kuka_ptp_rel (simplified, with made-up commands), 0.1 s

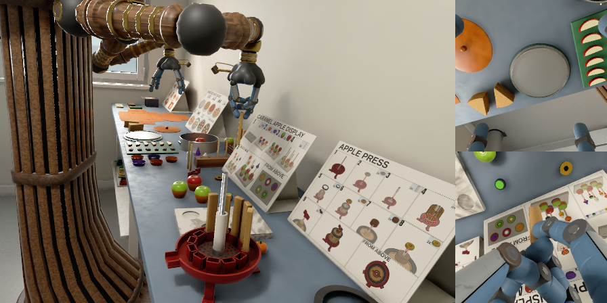R joints 40 86 -85 117 89 -96 35, 587 -107 296, -1 0 -100, 75 66 0, 0, tips 0 34 119, 18 -2 179, -2 18 180, 18 0 147. L joints -49 -66 103 139 83 -116 138, 216 601 286, 0 0 -100, 71 -71 1, 195, tips 0 110 179, 110 0 179, 0 -110 179, -110 0 179. Torso joints 446. Base. Camera 495 -1229 479, 5 96 -28, 100 -2 9

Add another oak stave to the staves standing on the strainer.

R: PTP_REL {A1 2.89, A2 -0.31, A3 -0.18, A4 0.68, A5 -0.06, A6 -0.05, A7 -0.65}
L: PTP_REL {A1 0.21, A2 0.31, A3 -0.60, A4 -0.02, A5 -0.67, A6 0.17, A7 -0.28}
SET_torso({t1 4.1})
